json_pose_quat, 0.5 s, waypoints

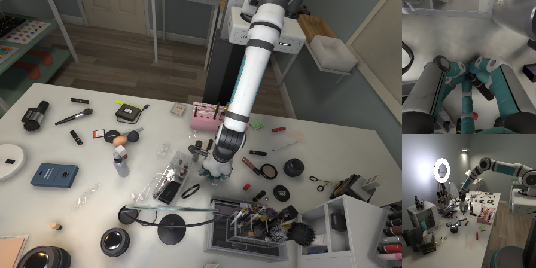R 679 -122 15, 0 0 -100, -34 94 0, 17, tips 0 -12 143, 13 -4 143, 14 12 145, -14 12 145, -13 -5 143. Base. Camera 980 -241 661, -60 8 -80, -6 99 14
{"arm": {"position": [0.679, -0.122, 0.015], "rotation": [0.002, 0.171, -0.985, 0.002], "gripper": 0.017, "thumb": [0.000, -0.012, 0.143], "index": [0.013, -0.004, 0.143], "middle": [0.014, 0.012, 0.145], "ring": [-0.014, 0.012, 0.145], "little": [-0.013, -0.005, 0.143]}, "base": [0.000, 0.000, 0.000]}

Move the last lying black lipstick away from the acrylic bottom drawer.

{"arm": {"position": [0.679, -0.122, 0.014], "rotation": [0.002, 0.170, -0.985, 0.002], "gripper": 0.041, "thumb": [0.000, -0.031, 0.146], "index": [0.029, -0.010, 0.146], "middle": [0.019, 0.024, 0.146], "ring": [-0.019, 0.024, 0.146], "little": [-0.029, -0.010, 0.146]}}
